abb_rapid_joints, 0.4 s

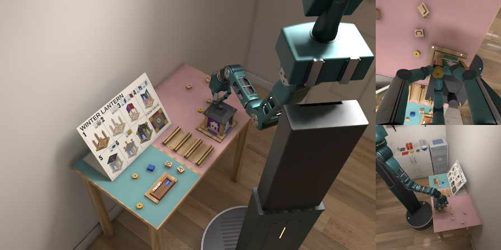R joints -16 12 85 12 -58 161, 500 145 138, 2 1 -100, -84 -54 -3, 21, tips 0 -20 152, 16 9 152, -16 9 151. Torso joints 840. Base. Camera -717 431 1469, 62 -7 -78, -10 -99 1
MoveAbsJ [-16.4,12.2,85.2,12.4,-57.7,161.2], vmax, fine, tool0;
g_MoveTo 20.6;
Set_thumb [0.0,-19.8,151.9];
Set_index [15.6,9.0,152.1];
Set_middle [-15.6,9.0,151.4];
Set_torso [839.7];
Set_base [0.0,0.0,0.0];

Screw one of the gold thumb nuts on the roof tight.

MoveAbsJ [-12.0,16.1,80.7,31.6,-70.6,125.8], vmax, fine, tool0;
g_MoveTo 25.6;
Set_thumb [0.0,-22.4,151.1];
Set_index [17.9,10.7,151.3];
Set_middle [-17.3,10.4,150.9];
